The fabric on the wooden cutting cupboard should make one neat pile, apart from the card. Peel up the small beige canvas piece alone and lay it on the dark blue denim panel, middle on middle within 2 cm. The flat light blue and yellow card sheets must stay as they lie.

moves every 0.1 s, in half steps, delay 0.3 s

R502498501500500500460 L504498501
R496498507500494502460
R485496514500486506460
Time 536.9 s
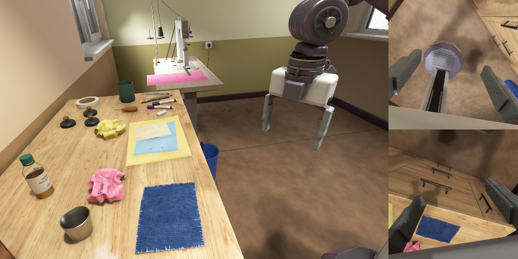C530 R553566351500600500571500429104e578475403 L600541250500600500429500570104e668453263

R468494529500472510460e509496512
R449492542500458515460e519490518
R432492556503446520460
R419490565504436524465
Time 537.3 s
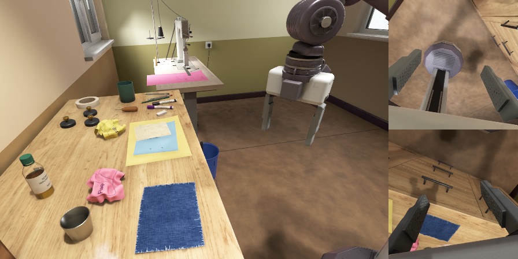C530 R549566354497600500577502437079e579475405 L601541250501600500429500570104e668453263

R413488571506430525500
R409488572509428527500
R409488572514430530500 L502500500
R411486572515430529500
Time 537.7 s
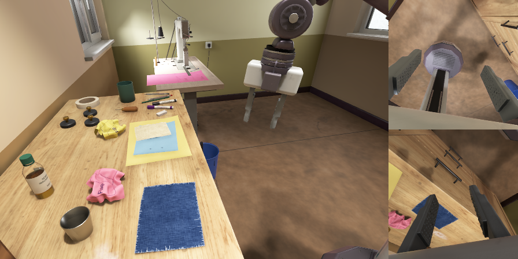C530 R533564366483598497595516474043e583476413 L601541250501600500429500570104e668453263

R411486572520432530500e514510521
R409486572522432532500e510508516
R409486574524432531500
R409484572526434531500
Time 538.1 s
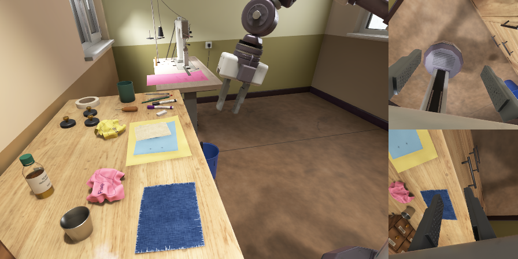C530 R515562380467594494591534523035e587480420 L600542250501600500429500570104e667453263

R409484572531436532500
R409484572533438533500
R411484572535440534500 L504498499
R411484572537442534500
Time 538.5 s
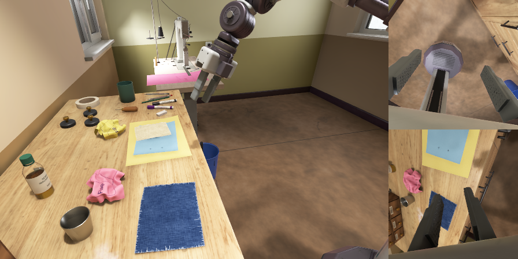C530 R496560395451587491562542567035e588482422 L600541250501600500429500570104e667453263

R411482572539444534500
R411482572542444535500
R417484566541450533500
R428486557538458530500
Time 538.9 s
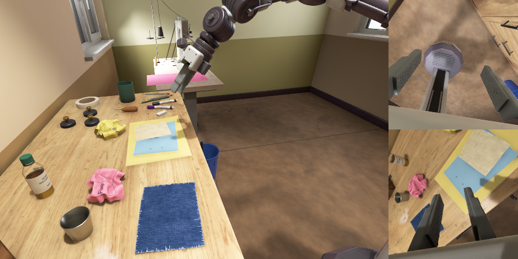C530 R477557410437577489521530593035e585486422 L601541250501600500429500570104e668453263

R447488544529468524500
R465490531521478517500
R483492516511488510500
R495494505505496505500
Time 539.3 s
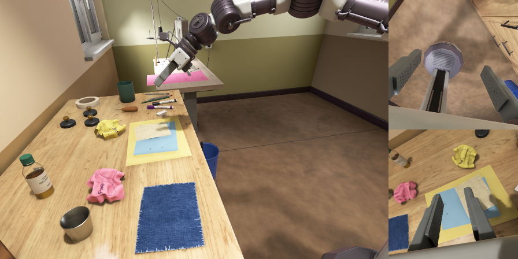C530 R462555422427567487487506599035e578494419 L600541250501600500429500570104e668453263

hold
hold
hold
hold
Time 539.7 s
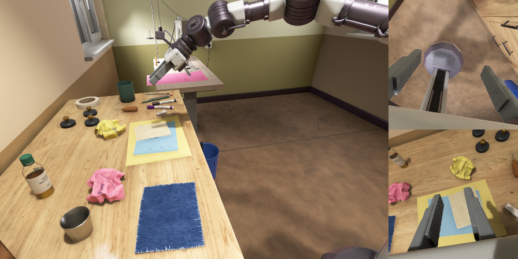C530 R459554424425565486482500598035e576497418 L601541250501600500429500570104e668453263

hold
R508496500
R510494500
R510494498
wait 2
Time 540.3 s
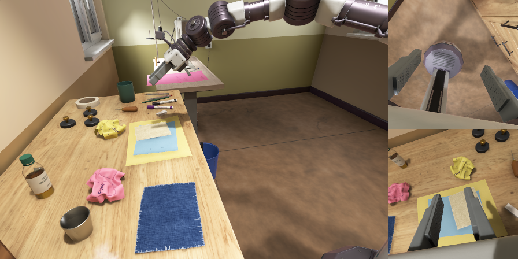C530 R459554424425565486482500598035e577496419 L600541250501600500429500570104e668453263

hold
R504498501 L502500501
R504506501e496518499 L504508501e494512501
R506518500e496530499 L504520501e494526501
R506534499e496544499 L504534499e494540501
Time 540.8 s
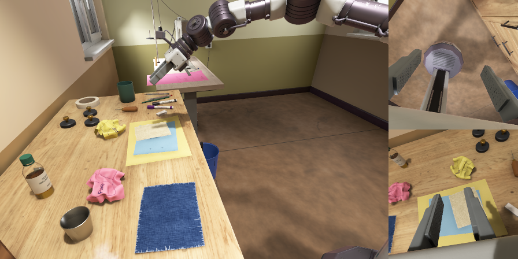C530 R460554423425565486482500598035e577496419 L600541250501600500429500570104e668453263

R504544499e495550497 L502546500e492548502
R504550499e495554497 L502554500e492550500
R506550500e495552497 L504552501e492550500
R506544499e495550497 L504546501e494548500
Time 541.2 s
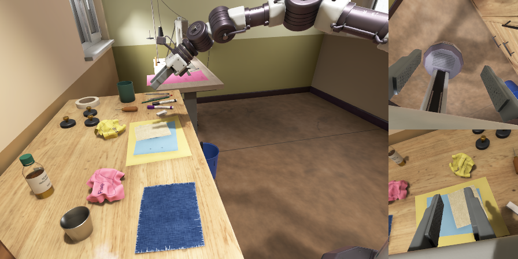C530 R460561424425565486482500598035e577503419 L600548250500600500429500570104e667459262

R506536499e495548497 L504538501e494546501
R506536499e495548497 L504540499e494546501
R506538500e495548497 L504540499e495546503
R506542500e495548497 L504542499e495548503
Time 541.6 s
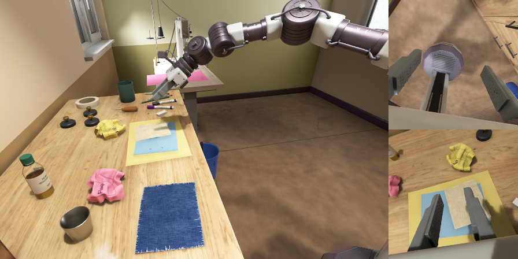C530 R460571424425565486482500598035e577512419 L601558250501600500429500571104e667469262

R504540499e495548495 L502542501e495548503
R504540499e495548495 L502542501e494548501
R504538499e495548497 L502542500e494546501
R506538500e498548499 L504540499e495546503
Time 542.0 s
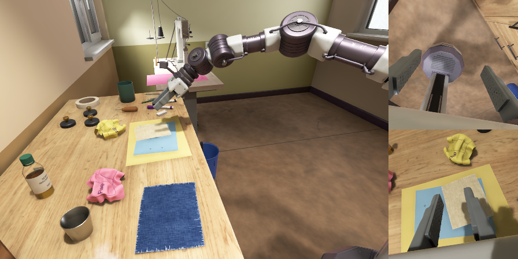C530 R460579424425565486482500598035e577521419 L601567250501600500429500570104e667478262

R506538500e497548497 L504540499e495546503
R506534500e497544495 L504534501e497546505
R504524499e497538495 L502524501e498538507
Re497522495 L502512500
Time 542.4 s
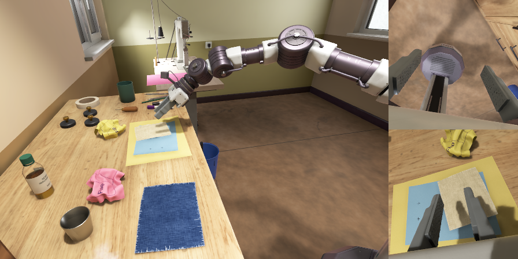C530 R460588424425565486482500598035e577530419 L601575250501600500429500570104e667486262

hold
hold
L504500501
hold
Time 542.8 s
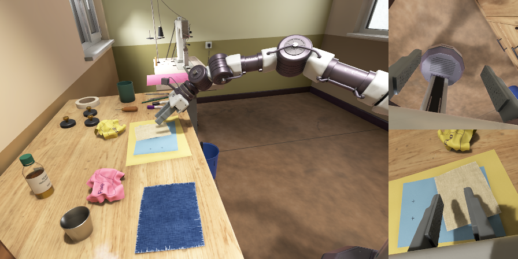C530 R460591424425564486482500598035e577534419 L600579250501600500429500570104e668491263

hold
R497512495500498500500
R487524489500496500500
R480536486500496500500
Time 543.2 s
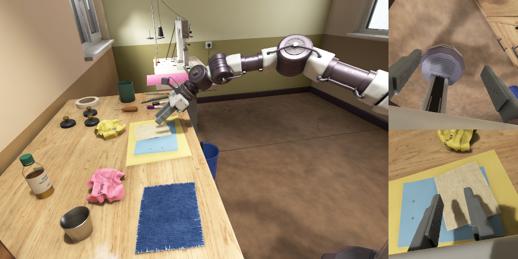C530 R460591424425565486482500598035e577534419 L601579250501600500429500570104e668491263

R481536488500496500500
R490532494
R500522498
R506516499499500502500
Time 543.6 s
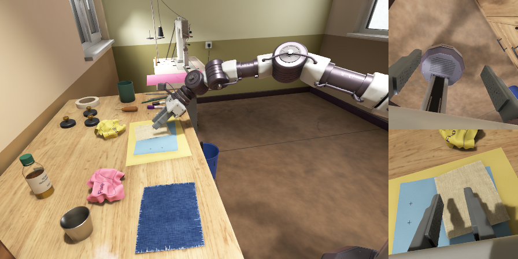C530 R455598421426565484479500598035e572540415 L600579250501600500429500570104e668491263

R508516498
R506510499
hold
hold
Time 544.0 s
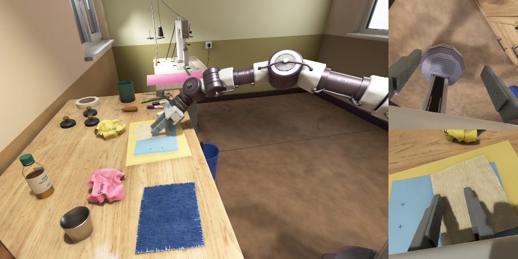C530 R455603421425565484479500598035e571544415 L601579250501600500429500571104e668491263

hold
R506500499500500500490
R504502499500500500490
R501504498500500500490
R501504498500500500490
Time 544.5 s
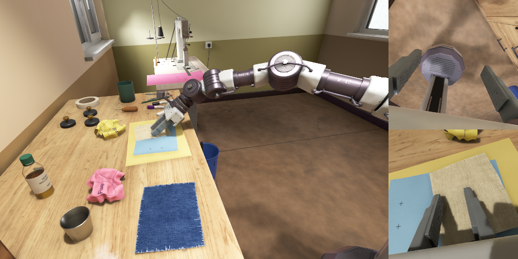C530 R454603421425564484479500598035e571544415 L601579250501600500429500570104e668491263

R502504500500500500490
R502504500500500500490
R504502501500500500493
R506502499500500500495
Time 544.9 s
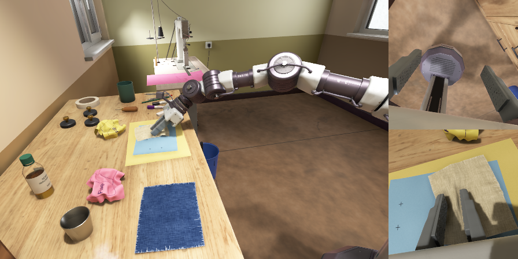C530 R454603420425564483479500598016e570546414 L601579250501600500429500570104e668491263

hold
R506500500
R506488500
R506474500
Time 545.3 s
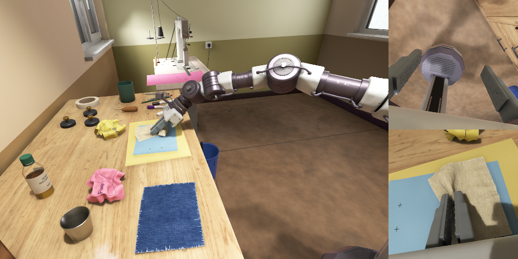C530 R453604420425564483478500598007e570546413 L601579250501600500429500570104e667491263

R507458496
R511448493
R516436488
R521428484
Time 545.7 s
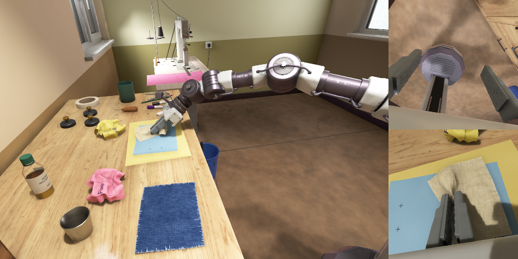C530 R453601421425564483479500598007e570544413 L600579250501600500429501570104e668491263

R522424482
R522428482
R519442487
R514460490
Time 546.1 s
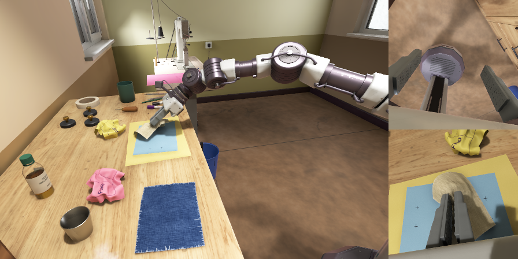C530 R455589418425564483479500598007e574534415 L601579250501600500429500570104e668491263

R509480496
hold
hold
hold
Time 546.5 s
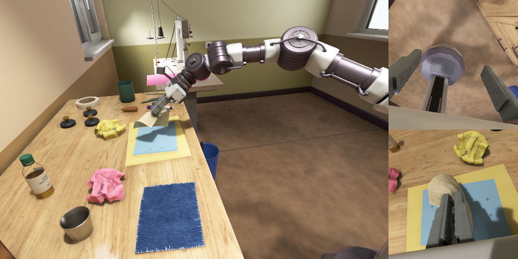C530 R458579416425564484479500598007e577527415 L601579250501600500429500570104e668491263

hold
hold
hold
hold
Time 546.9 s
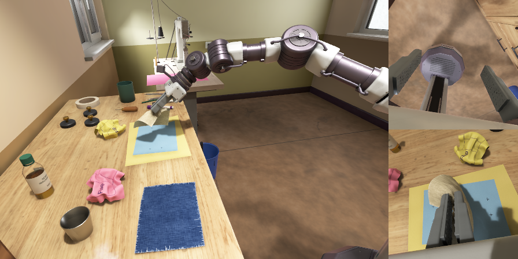C530 R458579416425564484479500598007e577527415 L601579250501600500429500570104e668491263

hold
hold
hold
R505496497
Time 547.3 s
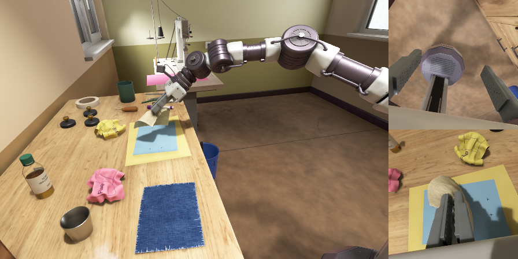C530 R458579416425564483479500598007e577527415 L601579250501600500429500570104e668491263

R508498484500502500500
R512498466
R518500440500504500500
R523500420500506500500
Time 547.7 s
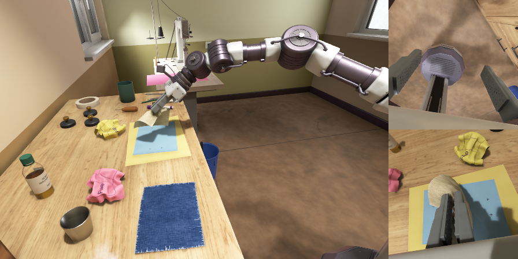C530 R458579416425564484479500598007e577527415 L601579250501600500429500570104e668491263

R529500402500508500500
R532502395500508500500
R531502393500508500500
R531504393500508500500
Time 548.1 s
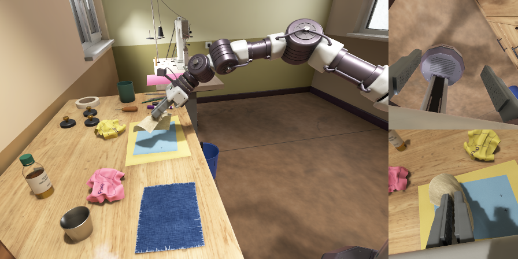C530 R461579403425564486482500598007e579520413 L601579250501600500429500570104e668491263

R531502391500508500500
R530502389500508500500
R530502389500508500500
R531502391500508498500
